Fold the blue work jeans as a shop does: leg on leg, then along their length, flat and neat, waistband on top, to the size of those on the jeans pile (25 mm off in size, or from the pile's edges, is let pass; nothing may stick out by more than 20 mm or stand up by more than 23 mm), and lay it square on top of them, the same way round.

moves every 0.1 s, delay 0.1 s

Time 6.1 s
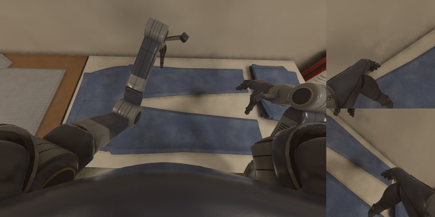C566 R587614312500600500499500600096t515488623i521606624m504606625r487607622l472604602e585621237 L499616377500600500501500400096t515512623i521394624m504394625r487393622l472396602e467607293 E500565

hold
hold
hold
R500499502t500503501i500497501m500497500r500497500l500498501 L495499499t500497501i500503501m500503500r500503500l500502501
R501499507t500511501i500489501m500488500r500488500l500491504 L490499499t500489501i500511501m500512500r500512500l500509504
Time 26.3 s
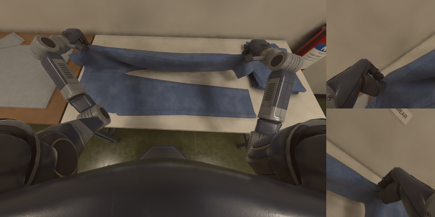C567 R604615374502591542504458591000t516534625i521549625m504547626r487547622l472549609e592616261 L401612387503591542496542409001t515468624i521452625m505452626r488453622l472451609e433613286 E500566

hold
R500499498 L500499498500500500500
hold
hold
hold
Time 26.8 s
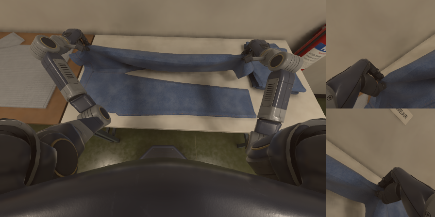C567 R604615373502591542504458591000t516534625i521549625m504547626r487547622l472549609e591616261 L402612387503591541496541409001t515468624i521452625m505452626r488453622l472451609e434613285 E500566

hold
hold
hold
hold
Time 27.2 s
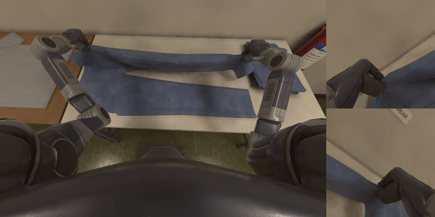C567 R604615373502591542504458591000t516534625i521549625m504547626r487547622l472549609e591616261 L402612387503591541496542409001t515468624i521452625m505452626r488453622l472451609e434613285 E500566

hold
hold
hold
hold
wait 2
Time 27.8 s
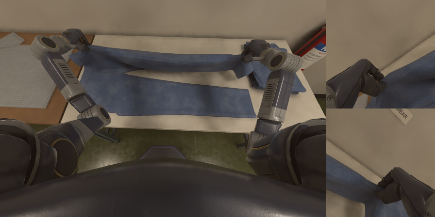C567 R604615373502591542504458591000t516534625i521549625m504547626r487547622l472549609e591616261 L402612387503591541496542409001t515468624i521452625m505452626r488453622l472451609e434613285 E500566

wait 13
R500499497501500500500 L498498497501500500500
R500500494502500500500 L498498494502500500500
R500501490503500500500 L498499489503499500500
R501502486504500500500 L498499485505499500500
R500504482505500500500 L498499480506500500500
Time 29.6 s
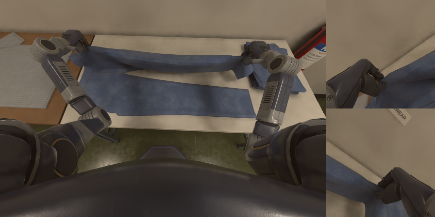C567 R604616371502590544504456590000t516534625i521549625m504547626r487547622l472549609e589618258 L402613384503590543496544410001t515468624i521452625m505452626r488453622l472451609e434615283 E500566

R500505478507500499500 L498500476507500500500
R499507476508500499500 L498501474508500500500
R499508474508500500500 L497502472509500500500
R499508473508500500500 L497502472509499500500
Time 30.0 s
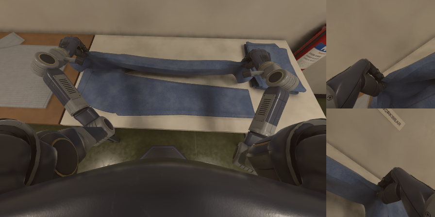C567 R603619362502584554504446584000t516534625i521549625m504547626r487547622l472549609e575625247 L402613374503584554496554416001t515468624i522452625m505452626r488453622l472451609e439622271 E500566

R500508473509500499500 L497503473509499500500
R500509474508500499500 L497505473508500500500
R500509474507500500500 L497507473507500499500
R500509474506500500500 L497510474506500499500
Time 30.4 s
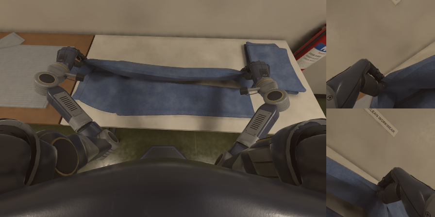C567 R603622352503578562503437578000t516534625i521549625m504547626r487547622l472549609e562628242 L401615365502578563496563422001t515468624i522452625m505452626r488453622l472451609e442626262 E500566

R500510474506500500500 L498512475506500500500
R500510474506500500500 L498515475506500500500
R500510475506500499500 L497516476506500500500
R500511475506500499500 L497516478506500500500
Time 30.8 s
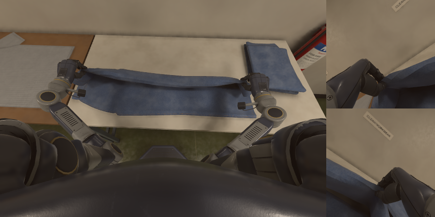C567 R602626342503572569504431572000t516534625i521549625m504547626r487547622l472549609e546628241 L401620354503572570497570428001t515468624i522452625m505452626r488453622l472451609e447628250 E500566

R500512475505499500500 L498517479505500499500
R500513476504499500500 L498519480504500499500
R500513477503500500500e487497499 L498519482
R500513478e490497498 L498519485502500500500
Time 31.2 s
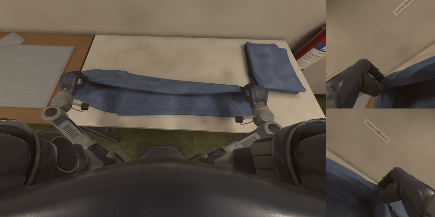C567 R602632331503566575503425566000t516534625i521549625m504547626r487547622l472549609e534626242 L400629345504566575497575434001t515467624i522452625m505451626r488453622l472451609e453628241 E500566

R500512481501500500500 L498518486
R500511484501500500500 L498516489501499500500
R500509487501500500500 L498513492
R501506491 L499509494501500500500
